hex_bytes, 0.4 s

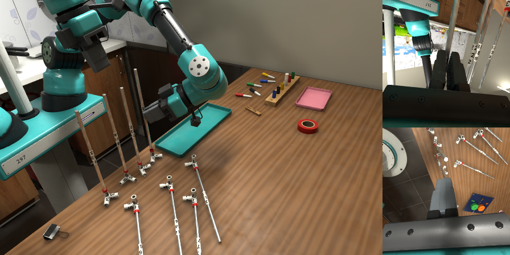R -218 201 579, 26 97 -3, 75 -22 -63, 0. L -143 378 645, -91 41 -8, 9 0 -100, 7. Camera 533, -4 55 83, 100 8 0

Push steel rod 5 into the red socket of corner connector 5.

B6B7CE97796471B7F2FFF85880582B800800800FFF
